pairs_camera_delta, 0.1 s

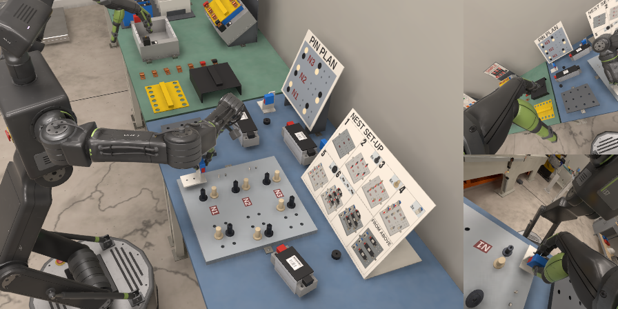R -101 30 1549, -1 74 67, -95 20 -24, 17, tips 15 30 124, 24 62 125, 6 62 125, -10 42 56, -22 42 51. L -305 -368 1466, 0 73 69, -85 36 -38, 96, tips 15 12 123, 21 -106 124, 4 -106 125, -13 -107 122, -28 -104 102. Base. Camera 1174, 0 -73 -69

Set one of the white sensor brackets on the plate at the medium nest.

R: position x=+0 y=+3 z=+2 rotation rx=+0.0 ry=+0.0 rz=+0.0 grip=-14 thumb thumb_x=+1 thumb_y=+16 thumb_z=-5 index index_x=-1 index_y=-9 index_z=-2 middle middle_x=-1 middle_y=-7 middle_z=-3 ring ring_x=+0 ring_y=+0 ring_z=+0 little little_x=+1 little_y=+0 little_z=+0 | L: position x=+0 y=+0 z=+0
